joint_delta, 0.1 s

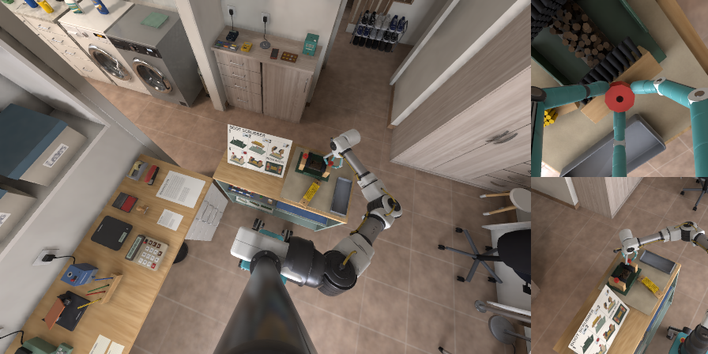R joints 66 35 -75 83 70 -88 117, 649 -217 130, 1 0 -100, 32 -95 0, 29, tips 0 -20 199, 18 11 199, -19 11 199. Torso joints 506. Base. Camera 31 12 1185, 34 13 -93, 34 -94 0

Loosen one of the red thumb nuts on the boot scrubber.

R520507469502519518112485t500521493i475484489m526485489 B500500500
